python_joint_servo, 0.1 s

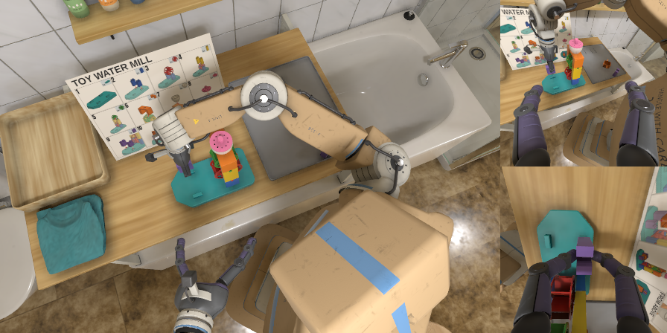R joints 112 6 -127 66 -61 31 -164, 503 -165 956, 4 5 -100, 73 -68 0, 15, tips 0 -15 145, 0 16 146. L joints 99 32 -40 144 -74 5 -115, 275 15 1215, 25 -82 -52, -89 -40 21, 126, tips 0 75 146, 0 -74 147. Torso joints 505. Base. Camera 185 41 1880, 14 -29 -95, -90 -43 0
right.servo_j([1.949, 0.101, -2.214, 1.150, -1.070, 0.547, -2.864])
right.gripper.move(0.015)
right.move_thumb(0.000, -0.015, 0.145)
right.move_index(0.000, 0.016, 0.146)
left.servo_j([1.719, 0.555, -0.700, 2.506, -1.287, 0.091, -2.008])
left.gripper.move(0.126)
left.move_thumb(0.000, 0.075, 0.146)
left.move_index(0.000, -0.074, 0.147)
torso.move(0.505)
base.move(0.000, 0.000, 0.000)

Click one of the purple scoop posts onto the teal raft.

right.servo_j([1.907, 0.102, -2.215, 1.163, -1.042, 0.505, -2.852])
right.gripper.move(0.000)
right.move_thumb(0.000, 0.016, 0.126)
right.move_index(0.000, -0.029, 0.115)
left.servo_j([1.718, 0.556, -0.700, 2.506, -1.286, 0.091, -2.009])
